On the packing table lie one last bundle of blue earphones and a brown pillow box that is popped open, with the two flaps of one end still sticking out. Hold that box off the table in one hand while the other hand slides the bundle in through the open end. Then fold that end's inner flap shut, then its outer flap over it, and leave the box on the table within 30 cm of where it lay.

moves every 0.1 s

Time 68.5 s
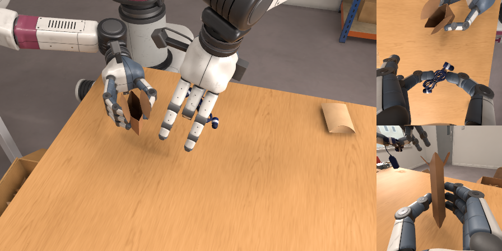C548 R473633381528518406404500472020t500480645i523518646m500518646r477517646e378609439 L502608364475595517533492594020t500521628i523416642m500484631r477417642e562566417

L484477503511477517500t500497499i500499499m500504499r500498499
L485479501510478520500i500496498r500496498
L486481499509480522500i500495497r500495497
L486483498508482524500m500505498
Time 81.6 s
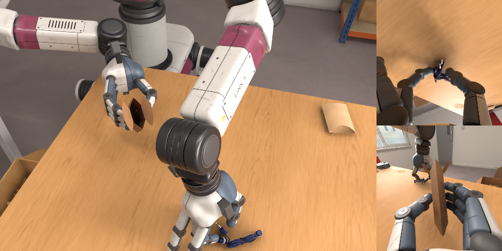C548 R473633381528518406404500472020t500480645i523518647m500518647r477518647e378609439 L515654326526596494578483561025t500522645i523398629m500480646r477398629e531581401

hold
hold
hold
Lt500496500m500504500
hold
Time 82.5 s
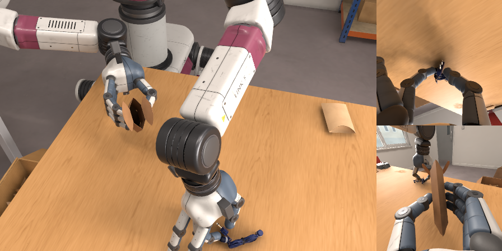C548 R473633381528518406404500472020t500480645i523518647m500518647r477518647e378609439 L515654326526596494578483561014t500517645i523398629m500486646r477398629e531581401

Lt500496500m500505500
Lt500496500m500505500
Lt500496500m500505500
Lt500499499m500503498r500500501
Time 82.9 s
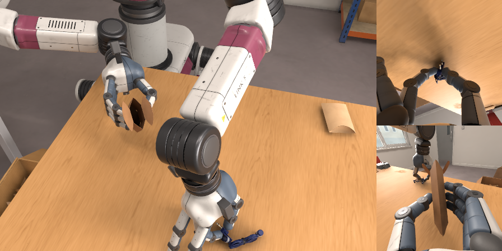C548 R473633381528518406404500472020t500480645i523518647m500518647r477518647e378609439 L515654326526596494578483561007t500514645i523398629m500489647r477398629e531581401

Lt500496498i500505504m500508496r500503503
Li500506505r500506505
Lt500494498i500506505m500508497r500506505
Li500506505m500507498r500506505
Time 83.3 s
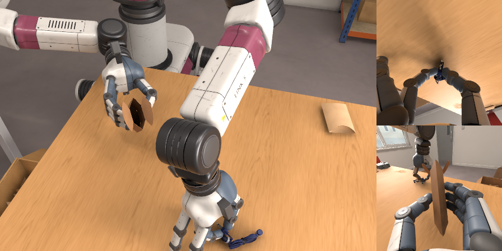C548 R473633381528518406404500472020t500480645i523518647m500518647r477518647e378609439 L515654326526596494578483561005t500514645i523402633m500491646r477402633e531581401

Li500506505r500506505
Li500507505r500507505
Li500507504r500507505
hold
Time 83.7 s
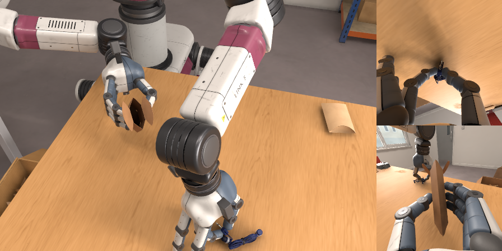C548 R473633381528518406404500472020t500480645i523518647m500518647r477518647e378609439 L515654326526596494578483561005t500513645i523410639m500491646r477409638e531581401

Li500505503r500505503
Li500506503r500503502
hold
hold
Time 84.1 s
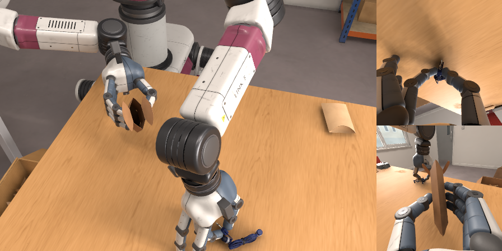C548 R473633381528518406404500472020t500480645i523518647m500518647r477518647e378609439 L515654326526596494578483561005t500513645i523417642m500491646r477413641e531581401

L500499500
L500497500
L500493500
L501490500
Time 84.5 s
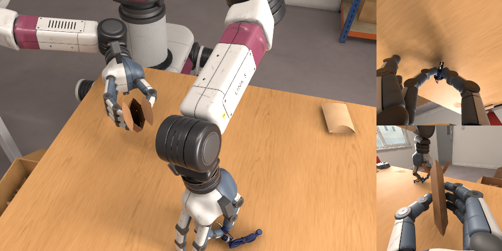C548 R473633381528518406404500472020t500480645i523518647m500518647r477518647e378609439 L515652326526596494578483561005t500513645i523418643m500491646r477413641e531580401

L501487501e503497501
L502483502e506494502
L504480503e507491503
L505478503
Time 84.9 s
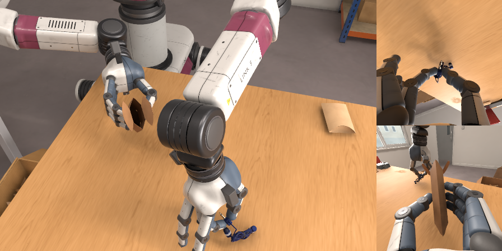C548 R473633381528518406404500472020t500480645i523518647m500518647r477518647e378609439 L516645327526596494578483561005t500513645i523418643m500491646r477413641e534577402

L506477504
L506476504
L506477504
L505477504
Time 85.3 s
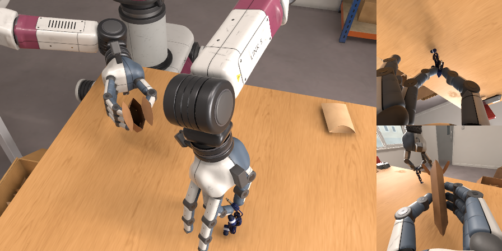C548 R473633381528518406404500472020t500480645i523518647m500518647r477518647e378609439 L519635329526596494578483560005t500513645i523418643m500491646r477413641e537572404

L506476504
L506476505
L505479504
L504482503
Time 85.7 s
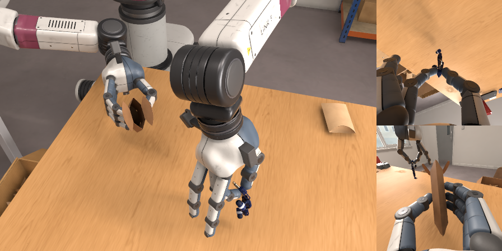C548 R473633381528518406404500472020t500480645i523518647m500518647r477518647e378609439 L521625331526596494578483560005t500513645i523418643m500491646r477413641e540567406

L503488502e503498501
L502494501
hold
hold
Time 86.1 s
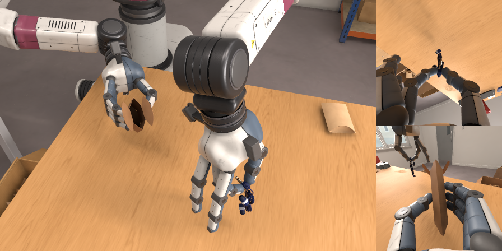C548 R473633381528518406404500472020t500480645i523518647m500518647r477518647e378609439 L522623331526596494578483561005t500513645i523418643m500491646r477413641e541566406

hold
R500499500498500499500 L497493503
R500498499496500499500 L493485505500501501500
R500496498494500498500 L490476508500503502500
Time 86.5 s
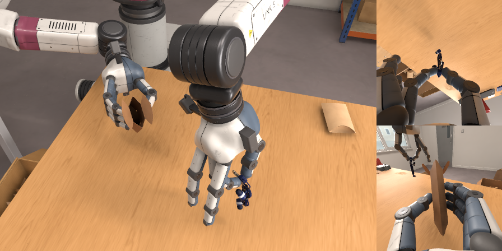C548 R473632380528514405404500472020t500480645i523518647m500518647r477518647e378610439 L520619332525597493579484560005t500513645i523418643m500491646r477413641e541564407

R500495498492500498500 L488471510501503502500
R500496498492500497500 L487470510501503501500
R499496498492500497500 L487470510501503501500
R500496498492500498500 L487470510500503502500e500489504
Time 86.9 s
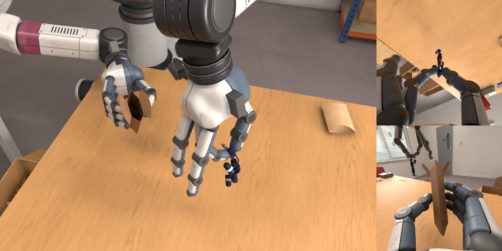C548 R472630380528502404404500472020t500480645i523518647m500518647r477518647e378612440 L515606337523597493582485556005t500513645i523418643m500491646r477413641e541558409

R500495498492500498500 L487470510500503502500
R500496498492500497500 L487470511501503502500
R500496498492500497500 L486470511501503502500
R500495499492500497500 L485473512500504502500
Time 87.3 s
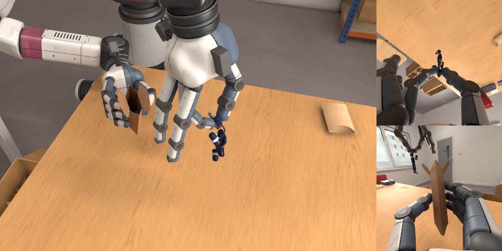C548 R473628379528490405404500472020t500480645i523518647m500518647r477518647e379614440 L509593342519598492585487552005t500513645i523418643m500491646r477413641e540553411

R500495498492500498500 L483476513500504502500
R500496497492501498500 L481478515501504503500
R500496498492501497500 L480481516501505503500e499494503
R500497499493500498500 L479484517501505503500
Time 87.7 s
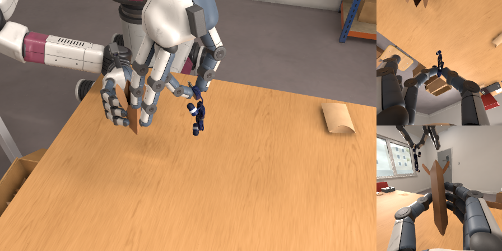C548 R473626378527478406404500473020t500480645i523518647m500518647r477518647e381616440 L501585348515598491589490546005t500513645i523418643m500491646r477413641e540548413

R500497499495499498500 L478488518501505503500
R500497499497500499500 L477491519501505503500
L477494519500505503500
L476497518500505503500
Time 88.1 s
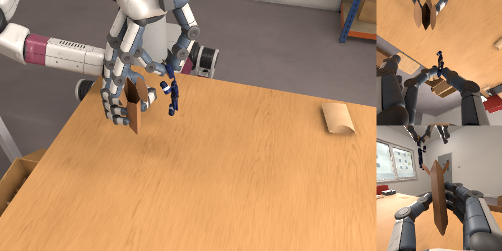C548 R473625378527474407404500473020t500480645i523518647m500518647r477518647e381617440 L491581356511599491592494539005t500513645i523418643m500491646r477413641e540546414

L476498519501505504500
L476499519501505504500e500501499
L477499519501505503500
L477500518501505503500
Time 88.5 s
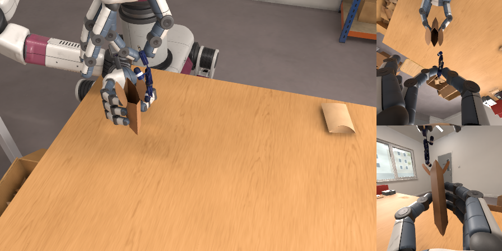C548 R473625378527474407404500473020t500480645i523518647m500518647r477518647e381617440 L481581364506599491595497532005t500513645i523418643m500491646r477413641e539545415

L478501517501505503500
L486504512501504502500
L494506505
R500501500 L499505501500500501500
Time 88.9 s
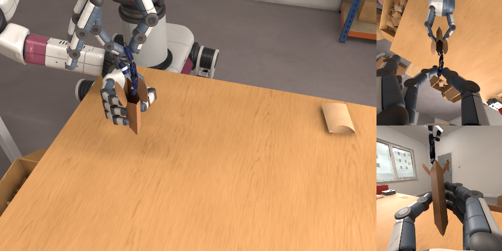C548 R473625378527474407404500473020t500480645i523518647m500518647r477518647e381617440 L476582369503600492596500528005t500513645i523418643m500491646r477413641e539545415

hold
L500500500
hold
hold
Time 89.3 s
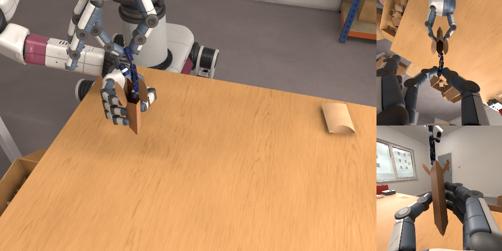C548 R472625378527474407404500473020t500480645i523518647m500518647r477518647e381617440 L476583369502600492596500528005t500513645i523418643m500491646r477413641e539545415

L498502502
L496504504
L495508505
L496511505
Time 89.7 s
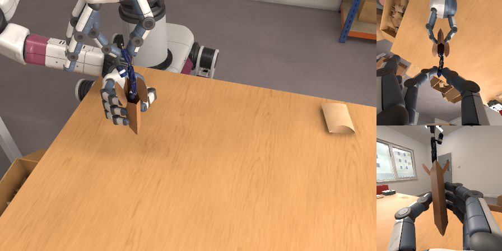C548 R473625378527474407404500473020t500480645i523518647m500518647r477518647e381617440 L474585370502600491596500528005t500513645i523418643m500491646r477413641e539545415

L497514505
L498515504
L499515503e504509497
L500515503
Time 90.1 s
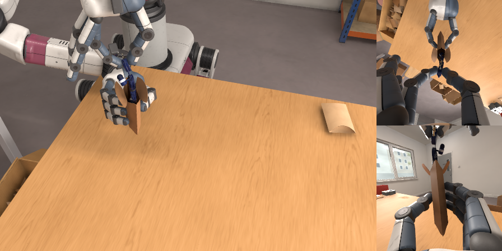C548 R472625378527474407404500473020t500480645i523518647m500518647r477518647e381617440 L474591372502600492596500528005t500513645i523418643m500491646r477413641e541547414

L501515503
L501515503
L501514502
L500513502
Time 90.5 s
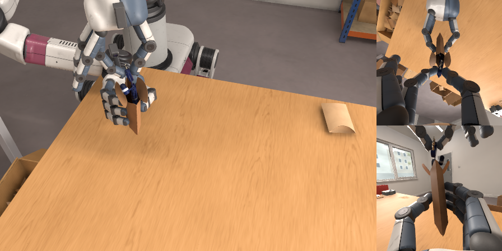C548 R473625378527474407404500472020t500480645i523518647m500518647r477518647e381617440 L474598373502600492596500528005t500513645i523418643m500491646r477413641e543550413

L500512501
L501510501
L501508501
L501506501
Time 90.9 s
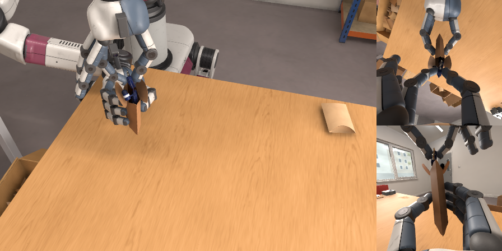C548 R473625378527474407404500472020t500480645i523518647m500518647r477518647e381617440 L474601374502600491596500528005t500513645i523418643m500491646r477413641e544551413

hold
L500501501
hold
L500500500
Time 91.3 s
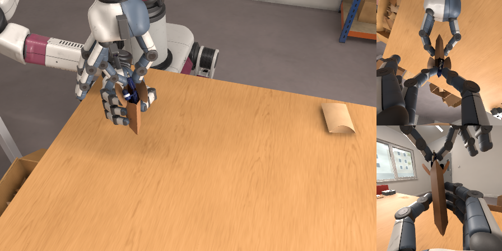C548 R473625378527474407404500473020t500480645i523518647m500518647r477518647e381617440 L474602374502600492596500528005t500513645i523418643m500491646r477413641e544552413

hold
L500502499
L500503499
L499504498
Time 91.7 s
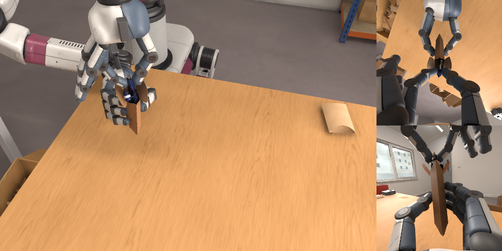C548 R473625378527474407404500473020t500480645i523518647m500518647r477518647e381617440 L474603373502600492596500528005t500513645i523418643m500491646r477413641e544552413

L499504498
L499505499
L499505499
L499505499
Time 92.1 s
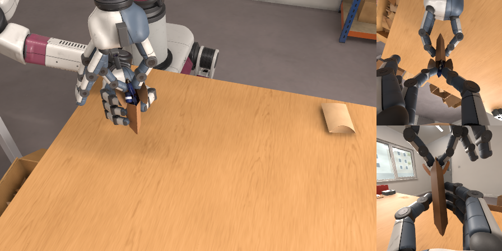C548 R473625378527474407404500473020t500480645i523518647m500518647r477517646e381617440 L474605373502600492596500528005t500513645i523418643m500491646r477413641e544552412

Rt500506499i500494498r500497500 L499504499
L500503500
hold
hold
